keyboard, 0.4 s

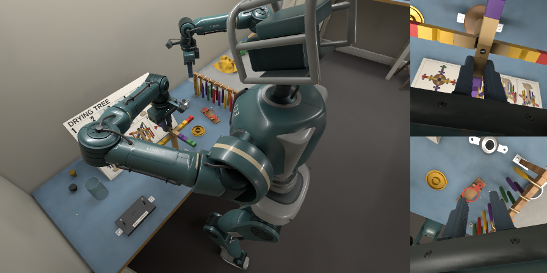R -87 602 909, -1 100 0, -7 0 100, 32. L -170 647 601, 0 100 0, -62 0 -78, 15. Base. Camera 851, -2 76 65, 100 3 0

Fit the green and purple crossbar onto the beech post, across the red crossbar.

L> f16 x15
